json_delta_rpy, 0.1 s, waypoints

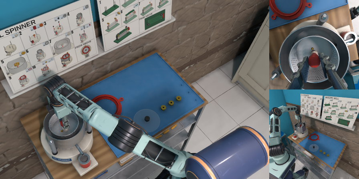R 611 148 200, 0 0 -100, -96 30 0, 30. Base. Camera -3 525 1445, 32 -48 -82, -78 -62 6

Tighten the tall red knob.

{"arm": {"position": {"x": 0.5, "y": 0.3, "z": 0.2}, "rotation": {"roll": 0.0, "pitch": 0.0, "yaw": -13.7}, "grip": 0.29}, "base": {"forward": 0.6, "left": -0.1, "turn_left": 0.0}}
